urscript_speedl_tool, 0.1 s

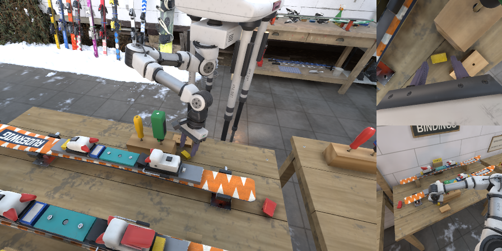R 13 561 469, -19 97 -17, -69 0 73, 56. Base. Camera 604, 2 67 74, 100 -3 0

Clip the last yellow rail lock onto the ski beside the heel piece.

speedl(in_tool([-0.002, 0.003, 0.041, 0.00, 0.00, 0.00]), a=5)
rq_move(126)
set_base([0.000, 0.000, 0.00])
